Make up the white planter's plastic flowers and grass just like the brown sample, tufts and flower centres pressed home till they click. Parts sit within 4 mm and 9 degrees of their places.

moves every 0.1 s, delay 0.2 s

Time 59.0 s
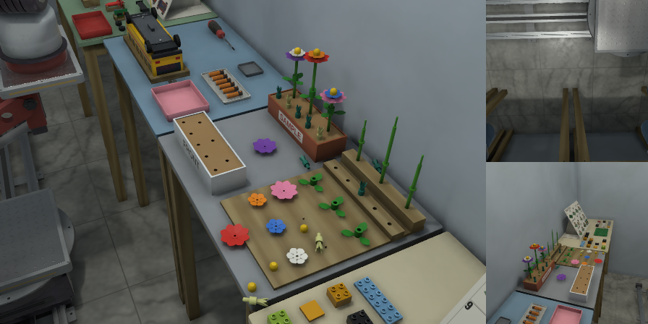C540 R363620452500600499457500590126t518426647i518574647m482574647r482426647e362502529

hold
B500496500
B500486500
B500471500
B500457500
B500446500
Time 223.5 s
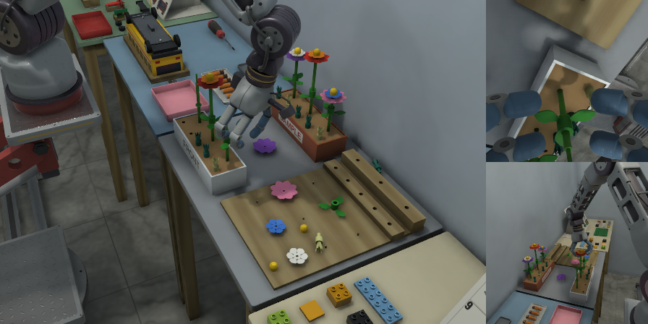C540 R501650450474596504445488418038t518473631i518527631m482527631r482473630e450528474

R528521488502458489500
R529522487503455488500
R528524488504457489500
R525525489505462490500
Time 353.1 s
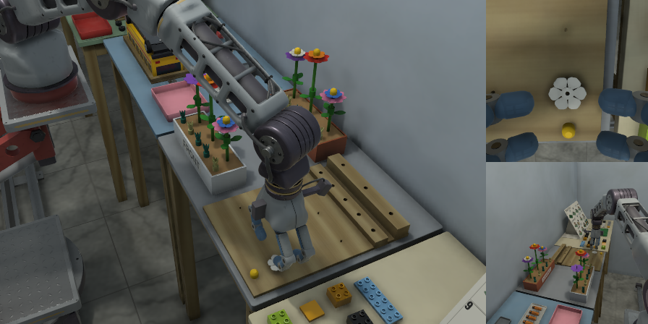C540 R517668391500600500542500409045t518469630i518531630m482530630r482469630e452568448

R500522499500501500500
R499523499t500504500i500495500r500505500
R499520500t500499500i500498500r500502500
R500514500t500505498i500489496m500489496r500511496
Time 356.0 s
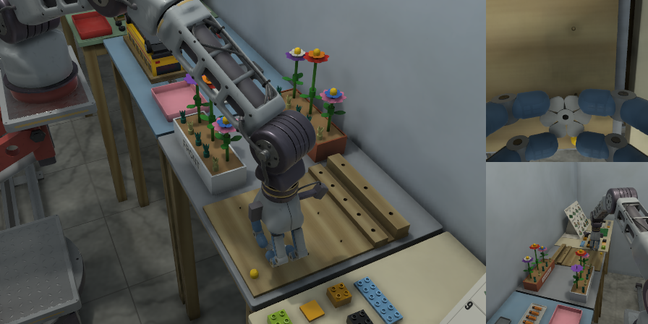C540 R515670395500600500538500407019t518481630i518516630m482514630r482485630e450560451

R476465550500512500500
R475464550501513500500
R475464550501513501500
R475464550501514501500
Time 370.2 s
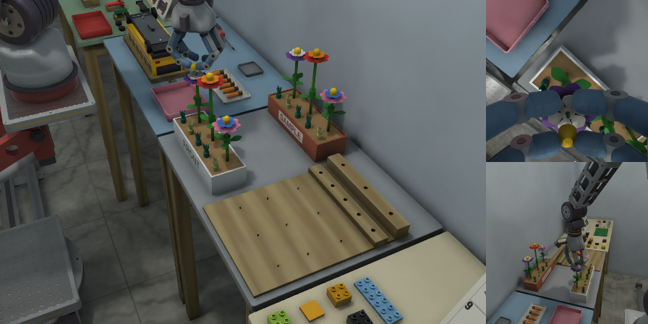C540 R477632495501600498594498466007t518488630i518511630m482513631r482487631e408505508

R503508506r500512493
R503509504500500501500m500488493
R500506499
R500505498
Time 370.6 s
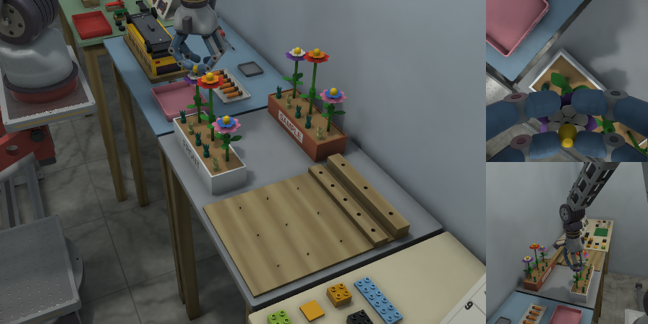C540 R477634497500600499594499466007t518488630i518511630m482513631r482487631e410505508

R499504499
R500503500m500487493r500513493
hold
Rr500513492
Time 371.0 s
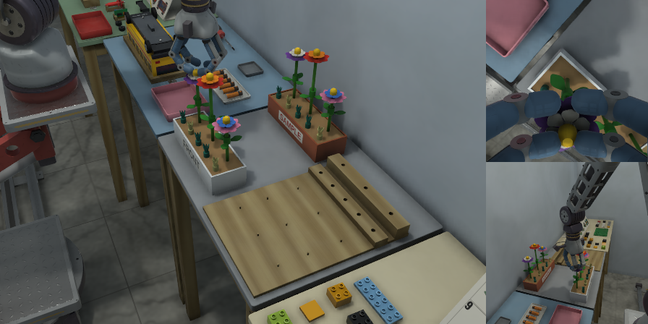C540 R477636496500600499594499465007t518488630i518511630m482513631r482487631e412506507

hold
Rt500498500i500502500m500489492r500511492
Rt500494500i500506500m500493493r500507493
Rt500491500i500509500m500497493r500503493
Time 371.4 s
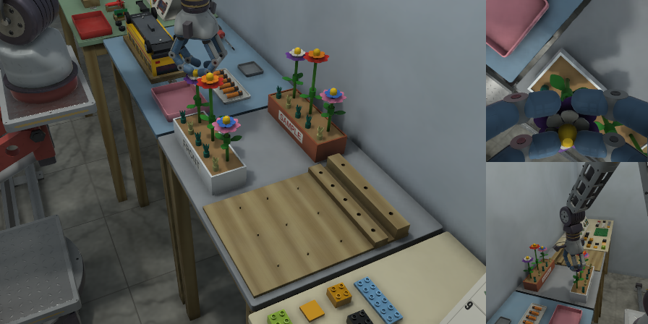C540 R477637496500600499594499465007t518488630i518512630m482513631r482487631e412506507

Rm500498494r500502494
Rm500499496r500501496
Rm500500499r500500498
Rm500501501r500499500
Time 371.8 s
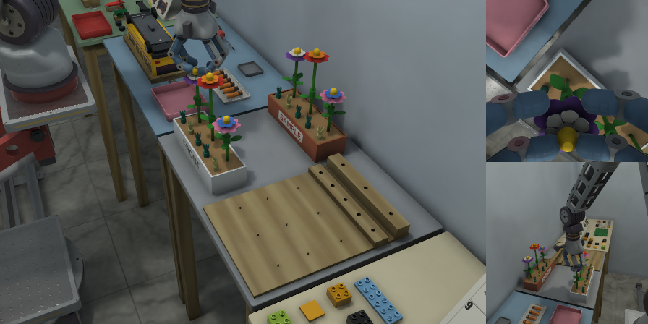C540 R477637496500600499594499465023t518480630i518519630m482514626r482486626e412506507

Rm500502502r500497502
Rm500504502r500496502
Rm500505503r500496503
Rr500496503
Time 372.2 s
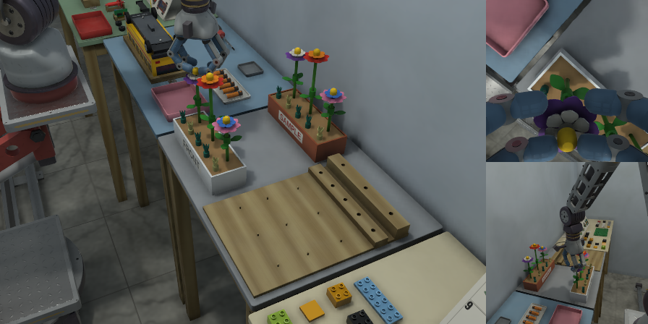C540 R477637496500600499594499465025t518479630i518520630m482516627r482484627e412506507

Rm500503502r500497503
hold
R500499500t500503500i500498500m500499501r500501501
R500494500i500498500m500498500r500502500
R500489500501500500500t500504499i500495498m500495498r500505498
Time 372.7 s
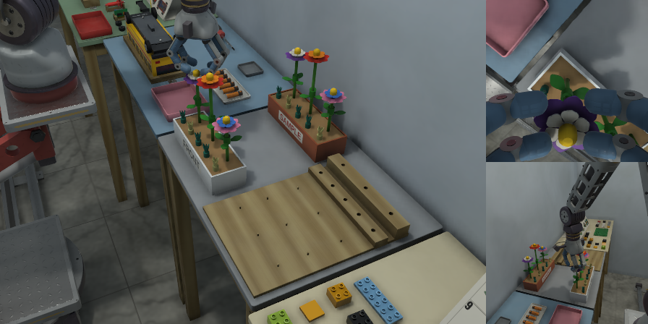C540 R477636496500600499594499465025t518480630i518520630m482520630r482480631e412506507

R500491500t501500500i500499500m500499500r500501500
Rt500501499i500497499m500497499r500503499
Rt500499501i500501501m500501501r500499501
Rm500501501
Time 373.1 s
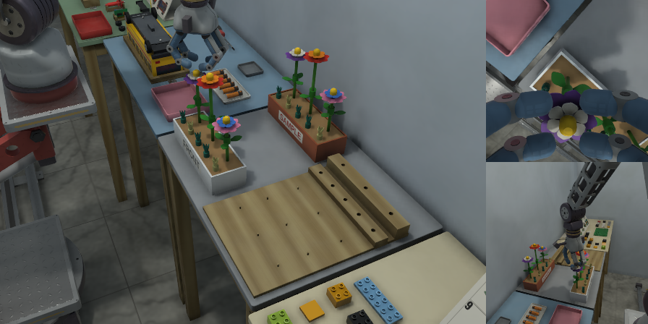C540 R477633496500600500594500465019t518482630i518517630m482517629r482483630e410505508

Rt500501501i500499501m500500501r500501501
Rt500504500i500496500m500496500r500504500
Rt500505500i500495500m500495500r500505500
Rt500505500i500495500m500495500r500505500
Rt500504500i500495500m500496500r500505500
Rt500503500i500495500m500495500r500505500
Rt500503500i500495500m500495500r500505500
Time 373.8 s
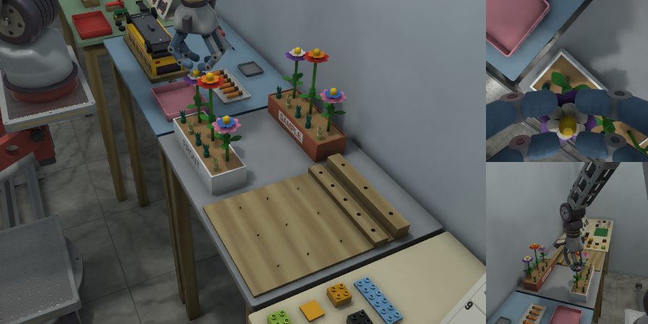C540 R477633496500600500594500465010t518487631i518513630m482513630r482487630e410505508

Rt500504500i500495500m500495500r500505500
Rt500504500i500495500m500495500r500505500
Rt500504500
Rt500500499i500499499m500499499r500501499
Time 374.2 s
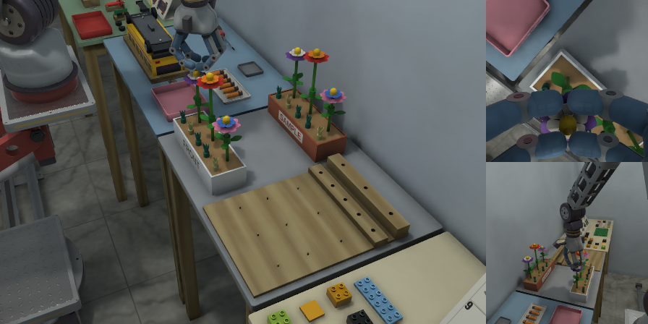C540 R477633496500600500594500465001t518491631i518508631m482508630r482493631e410505508

R500503500t500502498i500496497m500496497r500505497
R500507500
R499509500i500496498
R499508500
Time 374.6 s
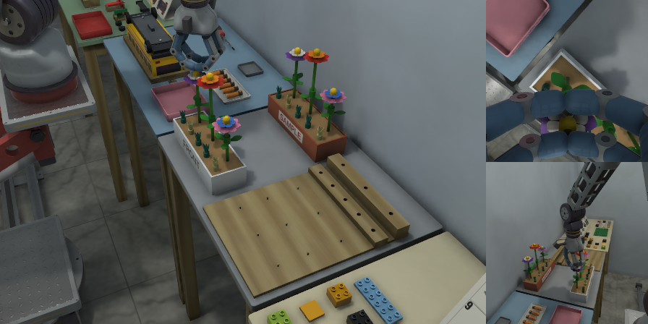C540 R477635496500600500594500465000t518493630i518505630m482507630r482494630e411505508

R498511500m500496499
R498512501
R498511501
Rr500503501
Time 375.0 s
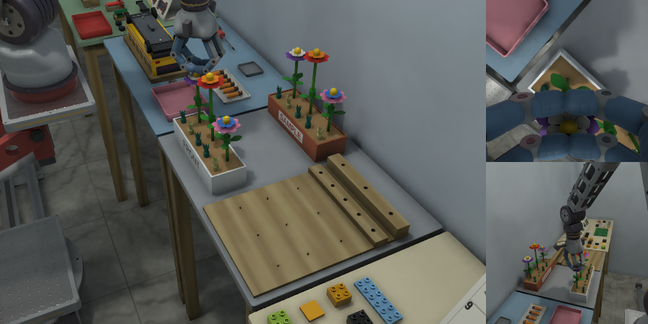C540 R477636496500600499594499465000t518493630i518505630m482507628r482495628e411506507

hold
hold
R499505500i500497499m500496502
R500499500
R501494500
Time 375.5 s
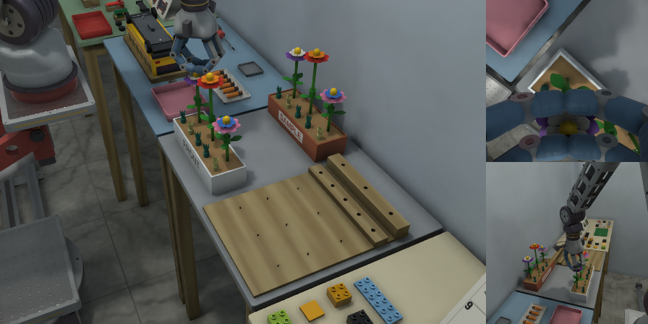C540 R477636496500600498594499465000t518493630i518505630m482507627r482494627e411506508

R501491500m500497500
R500492500501500500500t500501499
hold
Ri500498498
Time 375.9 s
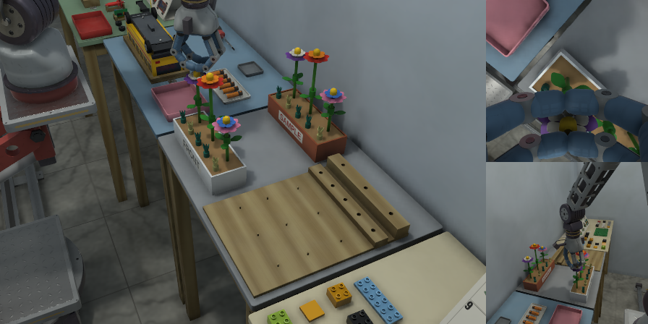C540 R477634496500600499594500465000t518493630i518505630m482506630r482494630e410505508

hold
R500499500m500498498r500503498
R500493502t500495501i500505501m500504500r500496500
R501485506t500485502i500517502m500517501r500483501
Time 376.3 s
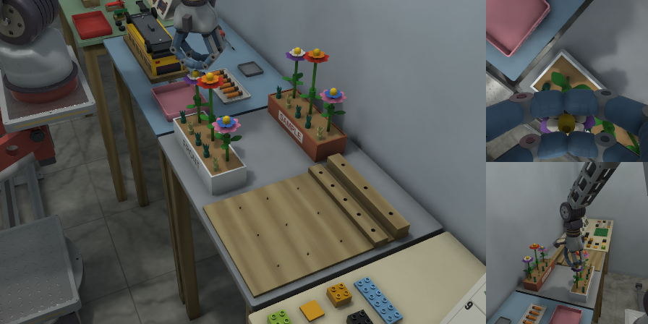C540 R477633496500600500594500465000t518492630i518505630m482506630r482494630e409505508

R503477517t500478502i500525501m500524501r500475501
R506474527t500482500m500521500r500478500
R510480533i500513499r500487499
R515491533r500495499
